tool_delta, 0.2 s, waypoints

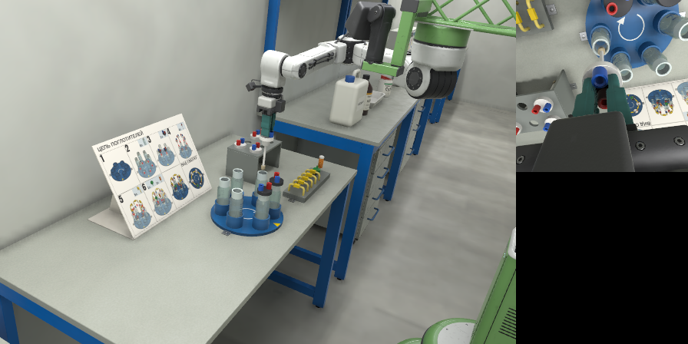R 79 496 1380, -1 100 0, -47 0 -88, 15. Base. Camera 1583, 4 42 90, 100 -10 0

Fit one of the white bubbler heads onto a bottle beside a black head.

R500499503500500500494 B500500500
